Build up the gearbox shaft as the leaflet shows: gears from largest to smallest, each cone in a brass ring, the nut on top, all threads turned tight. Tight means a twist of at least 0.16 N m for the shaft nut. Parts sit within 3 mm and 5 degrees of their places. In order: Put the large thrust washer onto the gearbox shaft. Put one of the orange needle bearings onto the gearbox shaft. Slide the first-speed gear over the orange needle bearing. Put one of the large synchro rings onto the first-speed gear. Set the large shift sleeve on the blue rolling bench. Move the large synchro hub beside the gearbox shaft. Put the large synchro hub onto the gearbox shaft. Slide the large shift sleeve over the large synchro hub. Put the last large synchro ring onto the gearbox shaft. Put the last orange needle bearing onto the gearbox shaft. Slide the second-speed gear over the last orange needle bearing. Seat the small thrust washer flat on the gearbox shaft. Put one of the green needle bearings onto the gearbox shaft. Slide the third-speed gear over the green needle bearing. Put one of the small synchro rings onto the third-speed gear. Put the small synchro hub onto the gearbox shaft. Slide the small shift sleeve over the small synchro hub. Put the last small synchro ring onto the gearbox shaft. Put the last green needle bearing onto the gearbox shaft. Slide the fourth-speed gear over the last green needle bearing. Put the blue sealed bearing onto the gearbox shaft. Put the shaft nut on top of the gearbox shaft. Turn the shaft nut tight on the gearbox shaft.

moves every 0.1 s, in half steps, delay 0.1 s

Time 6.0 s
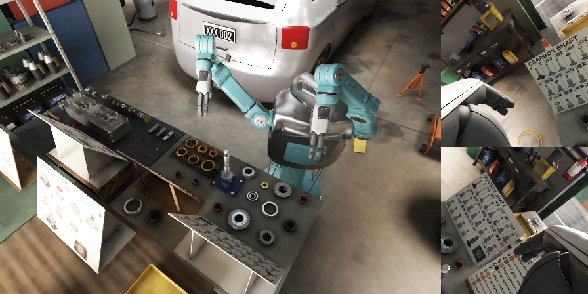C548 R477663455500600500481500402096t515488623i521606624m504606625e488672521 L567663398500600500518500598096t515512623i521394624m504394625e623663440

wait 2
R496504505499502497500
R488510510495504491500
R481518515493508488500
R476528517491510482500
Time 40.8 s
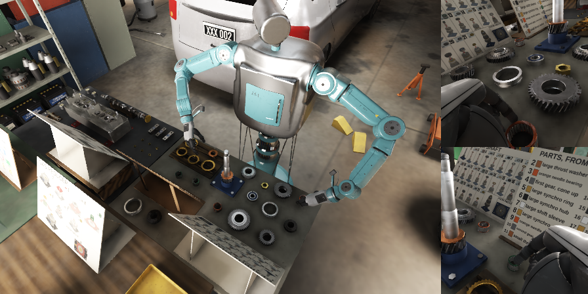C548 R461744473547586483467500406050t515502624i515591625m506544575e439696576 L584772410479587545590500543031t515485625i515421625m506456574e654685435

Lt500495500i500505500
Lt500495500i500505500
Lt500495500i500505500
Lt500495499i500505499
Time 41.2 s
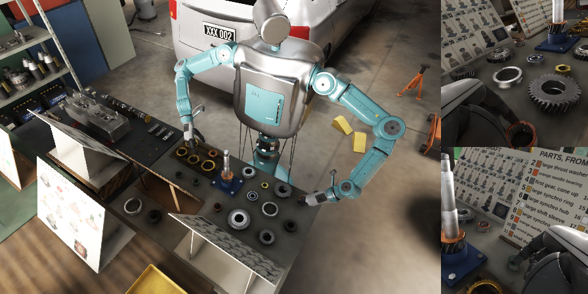C548 R461744473547586483467500406050t515502624i515591625m506544575e439696576 L584772410479587545590500543022t515479625i515427626m506456574e654684435

Lt501485496i502514497m500500497
Lt502476493i503523493
Lt502475492i503525492m500500497
Lt502474492i503527492m500500497
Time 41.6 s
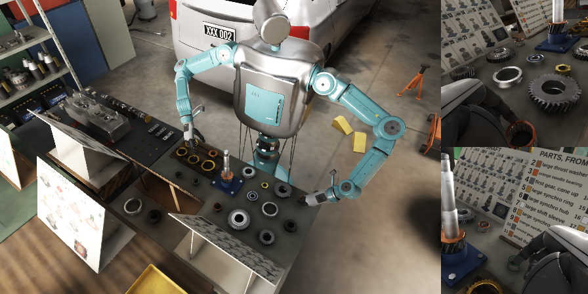C548 R461744473547586483467500406050t515502624i515591625m506544575e439696576 L584772410479587545590500543019t516477624i516428625m506456571e654684435

Lm500500497
Li504526492m500500497
Lm500500497
hold
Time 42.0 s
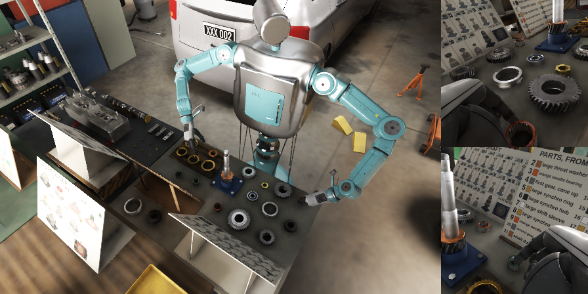C548 R461744473547586483467500406050t515502624i515591625m506544575e439696576 L584772410479587545590500543019t516477624i516428625m506456568e654685435

L500496500m500500497
L499478502
L497458501500502500500
L482444505500504500500m500499498
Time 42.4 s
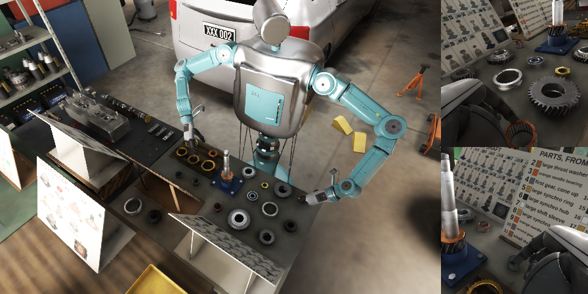C548 R461744473547586483467500406050t515502624i515591625m506544575e439696576 L583769410479587545590500543019t515477624i516428625m506456564e654683435

L463440511500506500500
L439438519500510500500
L421438524502514501500
L412436526502516501500
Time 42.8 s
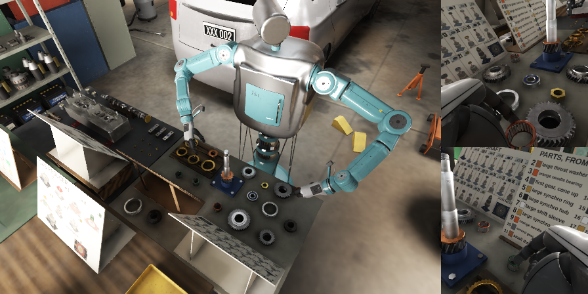C548 R461744473547586483467500406050t515502624i515591625m506544575e439696576 L574756413482587546593500538020t515477624i516428625m506455563e655677434

L411436527502516501500
L411436527499516502500
L411436527499516502500
L411436527500516500500e446520465
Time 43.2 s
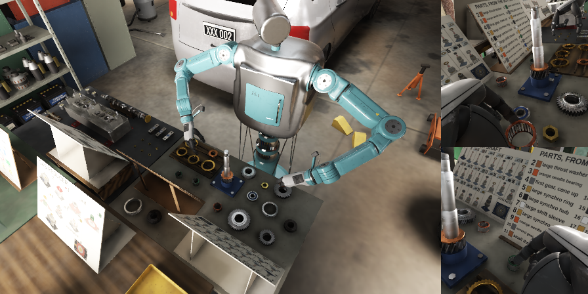C548 R461744473547586483467500406050t515502624i515591625m506544575e439696576 L556743418487587548596500526020t515477624i516428625m506455563e649681429

L411436527502516501500
L411436527502514501500
L411436527499514502500
L411436527499516502500
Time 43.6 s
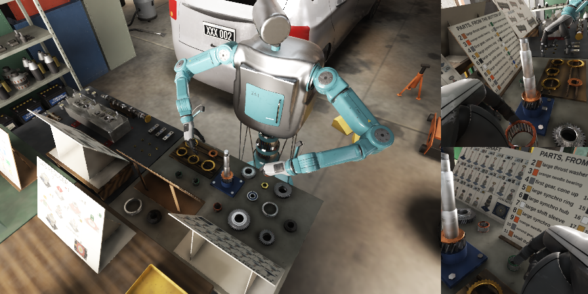C548 R461744473547586483467500406050t515502624i515591625m506544575e439696576 L535728425493587550599500514020t515477624i516428625m506455563e633687420

L411436527500516500500
L411436527500516500500
L411436527500516500500t504474492i502526492
L413438528500516500500
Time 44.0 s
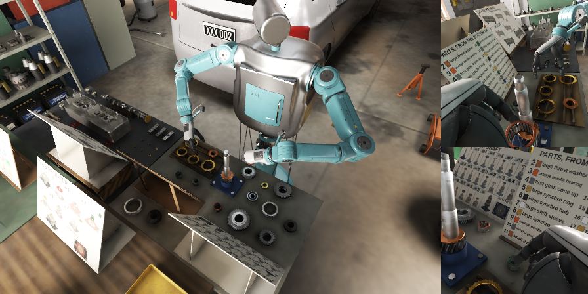C548 R461744473547586483467500406050t515502624i515591625m506544575e439696576 L517715430499587550600500502020t516477624i516428625m506455563e612687413

L413440528499514502500e396476485
L418452527499512502500e405474494
L429468523499510502500
L444492519
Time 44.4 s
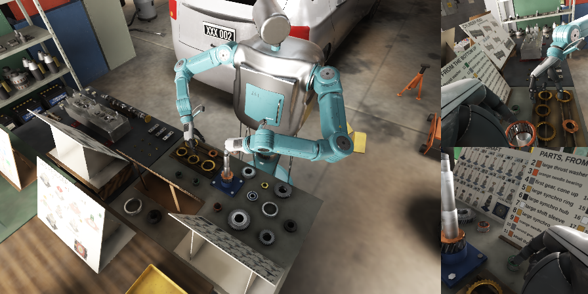C548 R461744473547586483467500406050t515502624i515591625m506544575e439696576 L502706435503587550600500494020t518477624i514429625m506455563e596684411

L458510513500502500500t500474492
L477512506
hold
hold
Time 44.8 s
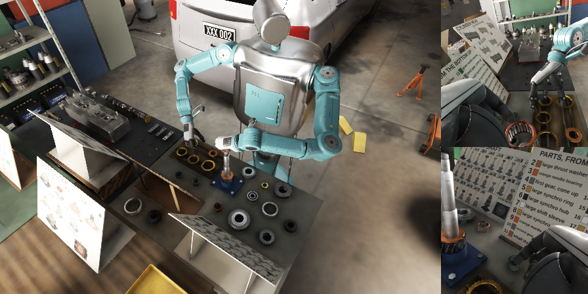C548 R461744473547586483467500406050t515502624i515591625m506544575e439696576 L494707437504587550600500492020t517477624i514428625m506455563e586683412

L500500500
hold
L500508500
L503522499
L504542500t500474492
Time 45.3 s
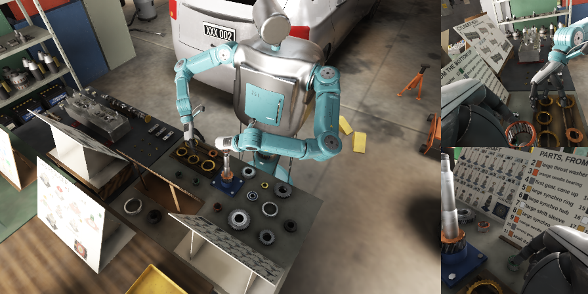C548 R461744473547586483467500406050t515502624i515591625m506544575e439696576 L494707437504587550600500492020t517477624i514428625m506455563e586684412

L502562501
L500576500
L500580500
L500576500
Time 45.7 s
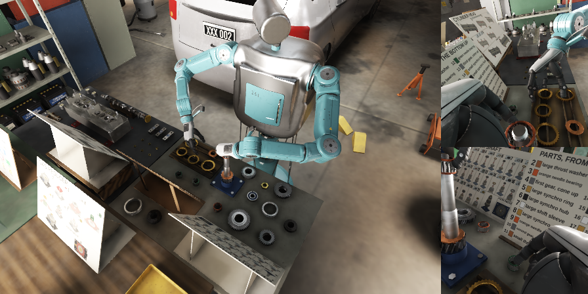C548 R461744473547586483467500406050t515502624i515591625m506544575e439696576 L495719437504587550600500492020t516477624i514428625m506455563e587689414

L500566500
L500550500
L500534500e501508503
L500526500
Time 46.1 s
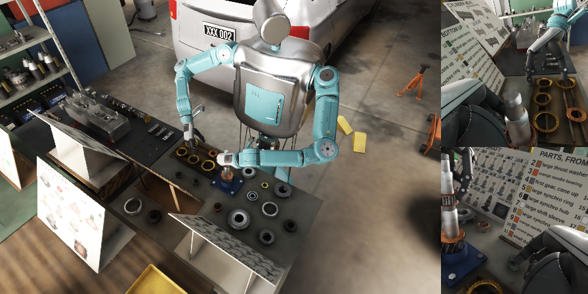C548 R461744473547586483467500406050t515502624i515591625m506544575e439696576 L495733437504587550600500492020t516477624i514428625m506455563e588696417

L500530500t500475492
L500538500
L500548500
L501552498
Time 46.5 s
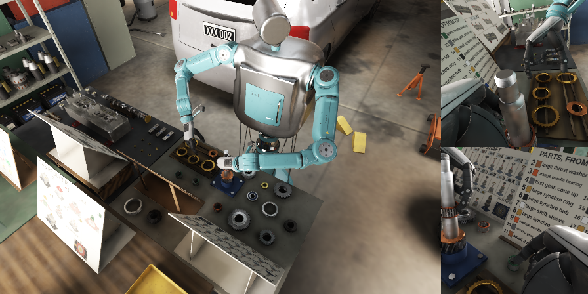C548 R461744473547586483467500406050t515502624i515591625m506544575e439696576 L495739437504587550600500492020t515477624i514428625m506455563e588698419

L501554498
L501546498
L501534498
L501520498
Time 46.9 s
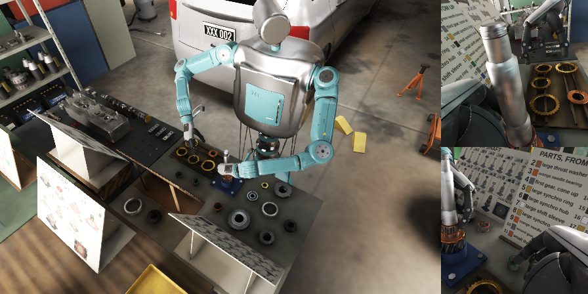C548 R461744473547586483467500406050t515502624i515591625m506544575e439696576 L495751437504587550600500492020t515476624i514428625m506455563e586703422

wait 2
Lt500481495i503520495
Lt500493499i501507499
Lt500501500i500499500
Lt500501500i500499500
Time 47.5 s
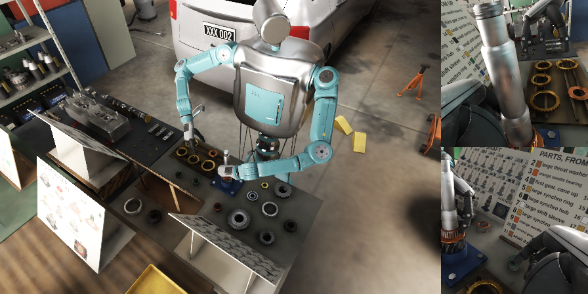C548 R461744473547586483467500406050t515502624i515591625m506544575e439696576 L495752437504587550600500492022t515478624i515427625m506455563e586703422

L500500500t500502500i500499500
Lt500502500i500499500
Lt500507500i500495500m500500502
Li500493500m500501506
Li500496500m500502507
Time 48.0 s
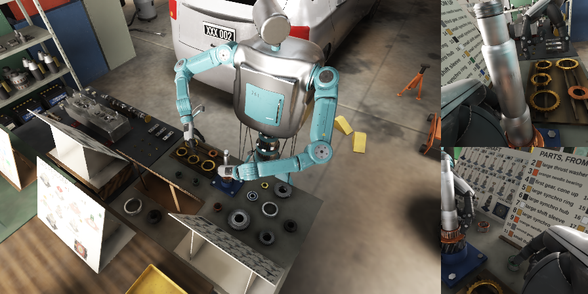C548 R461744473547586483467500406050t515502624i515591625m506544575e439696576 L495752437504587550600500492029t515483624i515423625m506455564e586703422

Li501500500m500501507
Lm500500505
Li500501500m500499504
hold
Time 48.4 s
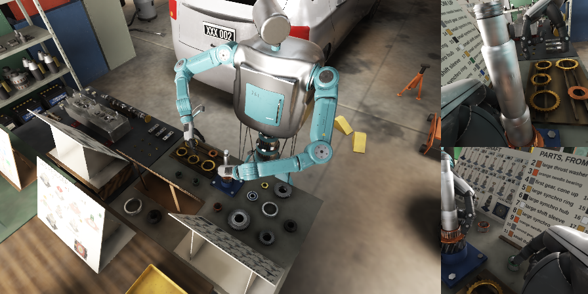C548 R461744473547586483467500406050t515502624i515591625m506544575e439696576 L495752437504587550600500492032t515486624i515421625m506457572e586703422

Lm500500501
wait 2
L499484488
L498466472
L497454447
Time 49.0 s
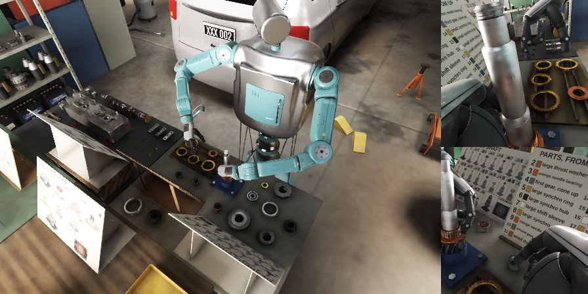C548 R461744473547586483467500406050t515502624i515591625m506544575e439696576 L495751437504587550600500492032t515486624i515421625m506456574e586703422

L499458430
L507474419500492500500
L518494418497482501500
L535520419495472502500
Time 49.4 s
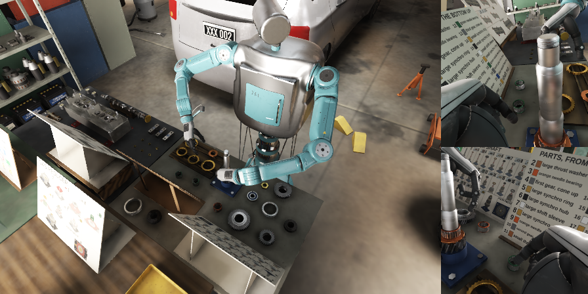C548 R461744473547586483467500406050t515502624i515591625m506544575e439696576 L495743424503587550600500494032t515486624i515421625m506456574e584698419

L547538423495468502500e557506492
L551548423495466502500
L550548425495464502500
L550548426495464502500
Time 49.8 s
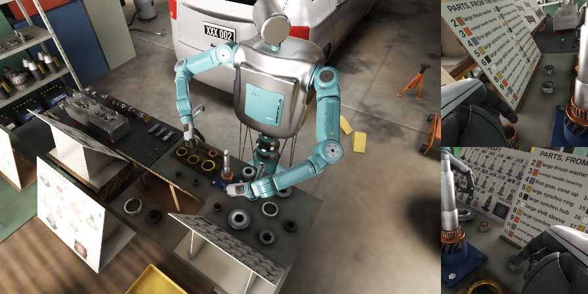C548 R461744473547586483467500406050t515502624i515591625m506544575e439696576 L503749407492588546599501515032t515486624i515421625m506456574e594698418

L549546428495466502500
L541540440496472500500
L528528456497480501500
L516514477497488501500
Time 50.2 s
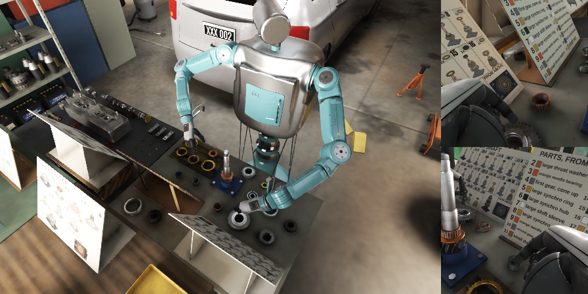C548 R461744473547586483467500406050t515502624i515591625m506544575e439696576 L513759392480589540592503538032t515486624i515421625m506456574e603701419

hold
hold
hold
Li500499500m500500501
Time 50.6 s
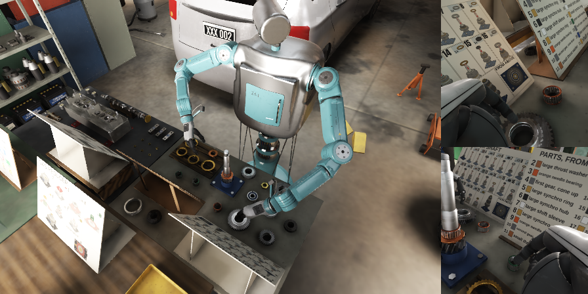C548 R461744473547586483467500406050t515502624i515591625m506544575e439696576 L514760389478590538590504543032t515486624i515421625m506456574e604702420

Lt500506501i502492501m499499512
Lt500515501i505482501m498486535
Lt500522499i506481500m499463546
Lt500520498i506485499m501443535
Li505490498m502454515
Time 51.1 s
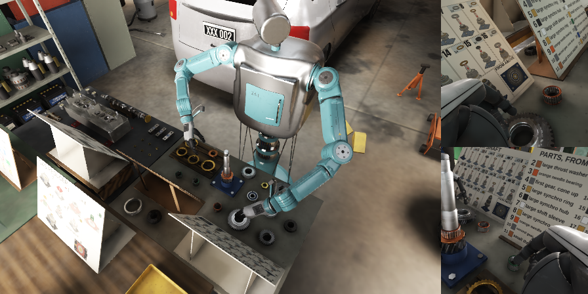C548 R461744473547586483467500406050t515502624i515591625m506544575e439696576 L514760389478590538590504543062t515500625i519404627m504443611e604702420

Lm502473502
hold
Li500499500m500496499
hold
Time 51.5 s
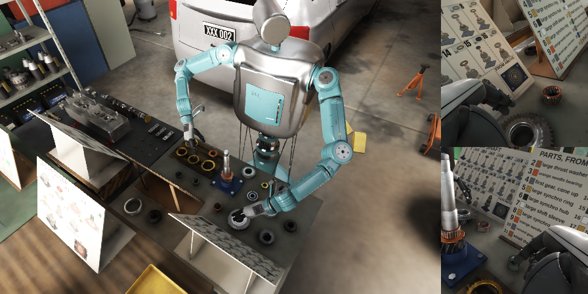C548 R461744473547586483467500406050t515502624i515591625m506544575e439696576 L514760389478590538590504543096t515512623i524394624m507395626e604702420

hold
hold
hold
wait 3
L482514496
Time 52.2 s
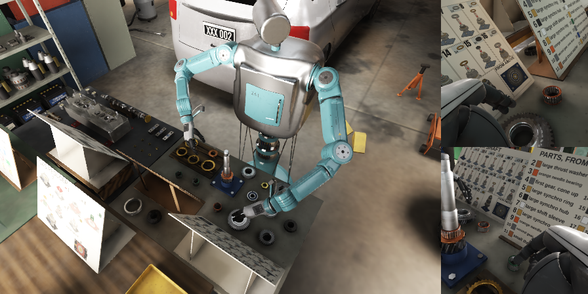C548 R461744473547586483467500406050t515502624i515591625m506544575e439696576 L514760389478590538590504543096t515512623i524395625m506394625e604702420

L465526494
L459530493
L468528493
L482524496500500500500
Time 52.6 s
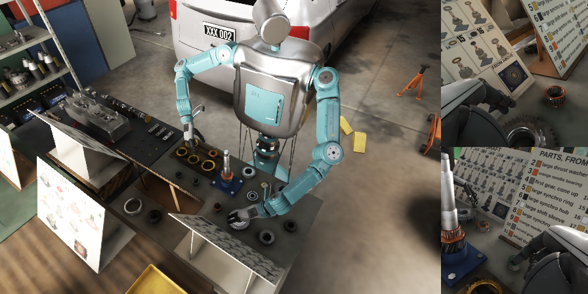C548 R461744473547586483467500406050t515502624i515591625m506544575e439696576 L508765388478590538590504543096t515512623i524395625m506394625e596703421

L494522499
L500522500
L500522500
L500520500
